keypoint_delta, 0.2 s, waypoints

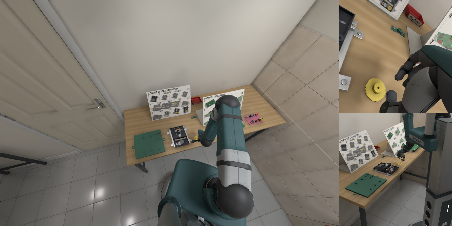R 262 973 385, 0 100 0, 18 0 98, 13, tips 18 27 106, 18 67 108, 7 44 74. Base. Head 20 56. Camera 1004, 0 83 55, 100 0 0

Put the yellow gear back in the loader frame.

R494528505501501504499501495t500500500m500500499 B500500500
